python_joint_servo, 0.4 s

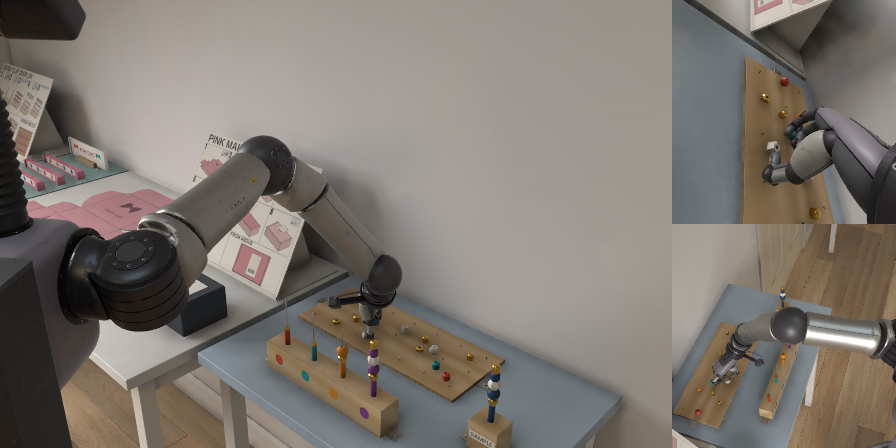R joints 109 15 -35 84 -75 48 55, 508 -386 17, 0 0 -100, 97 24 0, 18, tips 14 18 90, 14 60 91, 5 37 62, -8 34 55. Torso joints 786. Base. Camera -625 -527 764, 90 16 -41, 17 -99 -1
arm.servo_j([1.895, 0.266, -0.608, 1.472, -1.317, 0.840, 0.959])
arm.gripper.move(0.018)
arm.move_thumb(0.014, 0.018, 0.090)
arm.move_index(0.014, 0.060, 0.091)
arm.move_middle(0.005, 0.037, 0.062)
arm.move_ring(-0.008, 0.034, 0.055)
torso.move(0.786)
base.move(0.000, 0.000, 0.000)

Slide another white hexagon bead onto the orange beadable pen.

arm.servo_j([1.849, 0.277, -0.586, 1.443, -1.289, 0.826, 0.934])
arm.gripper.move(0.011)
arm.move_thumb(0.014, 0.022, 0.091)
arm.move_index(0.014, 0.053, 0.091)
